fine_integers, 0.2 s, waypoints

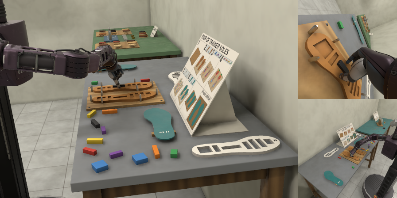R 391 305 35, 32 11 -94, -32 95 0, 21, tips 12 16 104, 12 63 105, 5 36 60, -8 34 54, -18 33 48. Base. Camera 825 -1136 502, -19 92 -34, 98 18 -5
39110,30495,3513,-4588,27582,808,2096,1205,1624,10431,1206,6313,10513,528,3646,6032,-810,3380,5356,-1840,3310,4774,0,0,0

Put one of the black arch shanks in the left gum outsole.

39120,30492,3474,-4589,27585,816,1530,1306,2224,10431,1306,5913,10513,527,3654,6194,-810,3380,5456,-1734,3288,5024,-4,17,0
